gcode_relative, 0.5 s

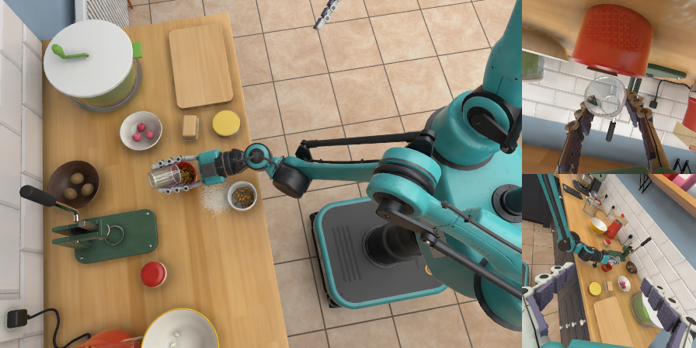R 409 -454 363, 61 67 -43, 79 -47 40, 116. L 772 -234 91, 99 -2 -17, -6 89 -44, 49. Camera 568 79 1015, -5 -29 -96, -98 17 0

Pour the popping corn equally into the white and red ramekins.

T2 G91 G1 X-2.2 Y8.7 Z16.9 A-4.4 B12.5 C9.8 S40.2
